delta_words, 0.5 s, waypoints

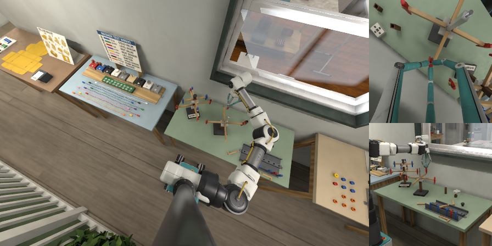R 381 916 544, 1 100 -6, -98 2 19, 8, tips 0 -9 199, 9 5 199, -10 6 199. Base. Camera 1178, 0 92 38, 100 0 0

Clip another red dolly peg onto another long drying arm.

R left 23 down 4 away 38 ccw 8 close 8t500510497i487493494m513492495 B500500500
